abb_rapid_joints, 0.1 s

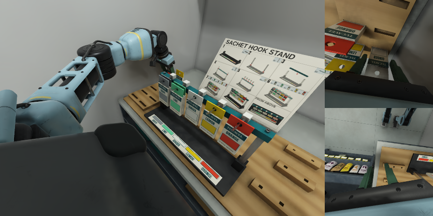R joints 120 38 -61 120 -73 115 -114, 392 -163 1069, 0 0 -100, -34 94 0, 32. L joints 123 58 -93 49 95 -70 -9, 647 594 950, 38 0 -93, 0 100 0, 66. Torso joints 386. Base. Head 51 41. Camera 174 65 1297, 47 58 -66, 78 -63 0
T_ROB_R: MoveAbsJ [120.0,38.0,-61.0,120.2,-72.9,114.8,-113.8], vmax, fine, tool0;
T_ROB_R: g_MoveTo 32.4;
T_ROB_L: MoveAbsJ [123.0,57.8,-93.5,49.1,95.2,-69.9,-9.4], vmax, fine, tool0;
T_ROB_L: g_MoveTo 65.7;
Set_torso [386.5];
Set_base [0.0,0.0,0.0];
Set_head [51.3,41.5];

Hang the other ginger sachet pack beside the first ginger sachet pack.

T_ROB_L: MoveAbsJ [123.0,57.7,-93.5,49.0,95.1,-69.9,-9.3], vmax, fine, tool0;
T_ROB_L: g_MoveTo 25.7;
Set_base [0.0,-0.2,0.0];
Set_head [51.2,41.5];
